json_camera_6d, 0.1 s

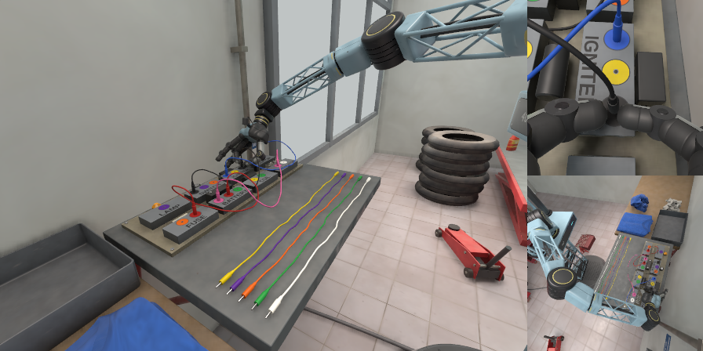R -82 -42 953, -38 89 -25, -81 -19 55, 8, tips 0 -19 159, 30 97 175, 0 12 159, -30 97 175. Base. Camera 378, -5 -92 -39
{"arm": {"position": [-0.082, -0.042, 0.953], "rotation": [-0.448, -0.409, -0.795, -0.812, -0.187, 0.553], "gripper": 0.008, "thumb": [0.000, -0.019, 0.159], "index": [0.030, 0.097, 0.175], "middle": [0.000, 0.012, 0.159], "ring": [-0.030, 0.097, 0.175]}, "base": [0.000, 0.000, 0.000]}

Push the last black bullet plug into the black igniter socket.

{"arm": {"position": [-0.086, -0.058, 0.940], "rotation": [-0.447, -0.408, -0.796, -0.812, -0.189, 0.553], "gripper": 0.019, "thumb": [0.000, -0.021, 0.158], "index": [0.030, 0.117, 0.163], "middle": [0.000, 0.019, 0.160], "ring": [-0.030, 0.118, 0.163]}, "base": [0.000, 0.000, 0.000]}
